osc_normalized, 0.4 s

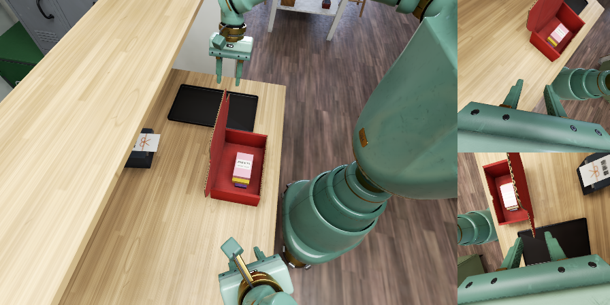R 557 -109 251, 1 24 -97, 100 -6 0, 44. L 468 364 206, 12 -51 -85, -91 -40 11, 43. Base. Camera 513 444 731, 3 -53 -85, -99 -11 4

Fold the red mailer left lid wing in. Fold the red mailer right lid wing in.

[0.000, 0.000, 0.000, 0.000, 0.000, 0.000, 0.19, 0.406, -0.420, 0.016, -0.071, -0.110, -0.425, 0.22, 0.000, 0.000, 0.000]
